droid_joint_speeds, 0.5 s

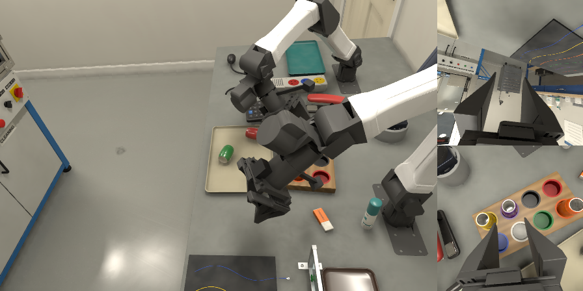R joints 43 44 67 84 54 61, 252 57 85, -56 29 -78, 41 91 4, 51. L joints -9 -15 127 22 95 5, 399 362 122, 69 19 -70, -27 96 -1, 51. Camera 393 754 707, 12 -70 -70, -99 -7 -10

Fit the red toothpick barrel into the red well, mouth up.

[-0.39, -0.01, -0.23, -0.23, 0.36, -0.35, 0.32, -0.10, 0.02, 0.01, -0.03, -0.09, -0.07, 0.32]
